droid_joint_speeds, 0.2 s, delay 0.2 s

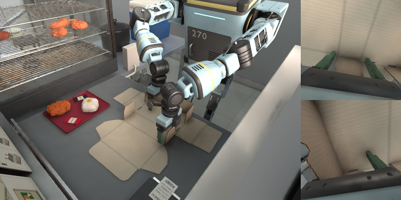R joints 107 7 -119 77 -85 62 -23, 500 -24 13, 3 0 -100, 100 4 3, 92. L joints 101 5 -117 34 -70 70 -61, 640 151 28, 0 1 -100, -100 -3 0, 90. Torso joints 476. Base. Camera 1104 442 630, -60 -51 -61, -66 75 3

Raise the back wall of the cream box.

[0.00, -0.01, 0.00, 0.01, 0.00, 0.00, 0.02, 0.16, 0.33, 0.24, -0.20, 0.67, 0.12, -0.06, 0.31, 0.18, 0.001, 0.000, 0.000, 0.00]
